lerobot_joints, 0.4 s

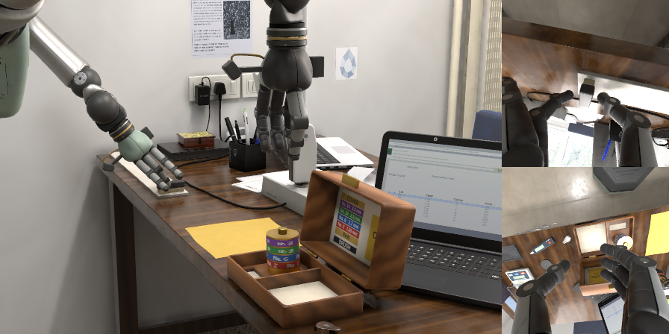R joints 136 53 -135 107 -77 23 46, 496 -363 282, 0 -1 -100, 0 100 -1, 46, tips 0 -33 145, 23 31 146, 0 31 146, -23 31 146. L joints 81 89 -128 125 -9 -32 17, 438 381 38, 58 -7 -81, -11 98 -17, 36, tips 0 28 145, 23 -101 131, 0 -26 147, -23 -100 132. Torso joints 720. Base. Camera 113 -1430 529, 28 93 -24, 96 -29 0
{"right_j1.pos": 136.5, "right_j2.pos": 53.0, "right_j3.pos": -135.4, "right_j4.pos": 107.3, "right_j5.pos": -76.9, "right_j6.pos": 22.6, "right_j7.pos": 46.1, "right_grip.pos": 37, "right_thumb_x.pos": 0.0, "right_thumb_y.pos": -33.0, "right_thumb_z.pos": 144.6, "right_index_x.pos": 23.0, "right_index_y.pos": 31.1, "right_index_z.pos": 146.4, "right_middle_x.pos": 0.0, "right_middle_y.pos": 31.1, "right_middle_z.pos": 146.4, "right_ring_x.pos": -23.0, "right_ring_y.pos": 31.1, "right_ring_z.pos": 146.4, "left_j1.pos": 81.2, "left_j2.pos": 88.6, "left_j3.pos": -127.7, "left_j4.pos": 125.1, "left_j5.pos": -9.1, "left_j6.pos": -31.6, "left_j7.pos": 17.0, "left_grip.pos": 29, "left_thumb_x.pos": 0.0, "left_thumb_y.pos": 28.0, "left_thumb_z.pos": 144.9, "left_index_x.pos": 23.0, "left_index_y.pos": -100.8, "left_index_z.pos": 130.9, "left_middle_x.pos": 0.0, "left_middle_y.pos": -26.1, "left_middle_z.pos": 146.9, "left_ring_x.pos": -23.0, "left_ring_y.pos": -100.0, "left_ring_z.pos": 131.5, "t1.pos": 720.4, "forward.pos": 0.0, "left.pos": 0.0, "turn_left.pos": 0.0}

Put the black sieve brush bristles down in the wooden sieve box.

{"right_j1.pos": 136.5, "right_j2.pos": 53.0, "right_j3.pos": -135.4, "right_j4.pos": 107.3, "right_j5.pos": -76.9, "right_j6.pos": 22.6, "right_j7.pos": 46.1, "right_grip.pos": 37, "right_thumb_x.pos": 0.0, "right_thumb_y.pos": -33.1, "right_thumb_z.pos": 144.6, "right_index_x.pos": 23.0, "right_index_y.pos": 31.2, "right_index_z.pos": 147.1, "right_middle_x.pos": 0.0, "right_middle_y.pos": 31.2, "right_middle_z.pos": 147.1, "right_ring_x.pos": -23.0, "right_ring_y.pos": 31.3, "right_ring_z.pos": 147.1, "left_j1.pos": 80.1, "left_j2.pos": 87.6, "left_j3.pos": -128.3, "left_j4.pos": 124.1, "left_j5.pos": -7.0, "left_j6.pos": -31.6, "left_j7.pos": 16.3, "left_grip.pos": 28, "left_thumb_x.pos": 0.0, "left_thumb_y.pos": 26.9, "left_thumb_z.pos": 144.9, "left_index_x.pos": 23.0, "left_index_y.pos": -102.8, "left_index_z.pos": 128.9, "left_middle_x.pos": 0.0, "left_middle_y.pos": -24.7, "left_middle_z.pos": 146.9, "left_ring_x.pos": -23.0, "left_ring_y.pos": -103.1, "left_ring_z.pos": 128.6, "t1.pos": 720.4, "forward.pos": 0.1, "left.pos": 0.0, "turn_left.pos": 0.0}
